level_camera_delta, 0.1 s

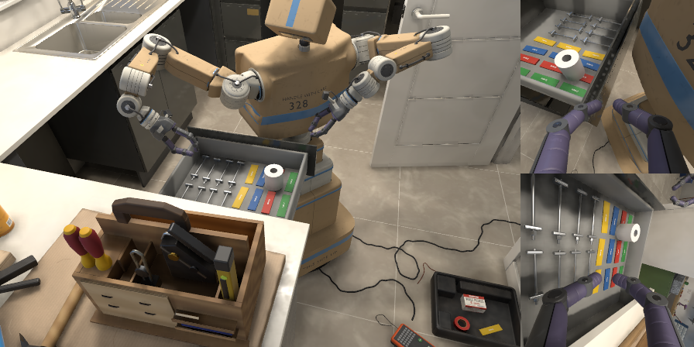R -255 785 922, 70 71 -11, 70 -70 -11, 14, tips 0 -15 146, 0 15 147. L 151 828 1058, -70 71 -9, -11 1 99, 14, tips 0 16 146, 0 -15 147. Camera 1738, -3 70 72, 100 4 0

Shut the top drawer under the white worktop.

R471513511501508512501t500500500i500500500 L499528500501503498499t500500500i500500500
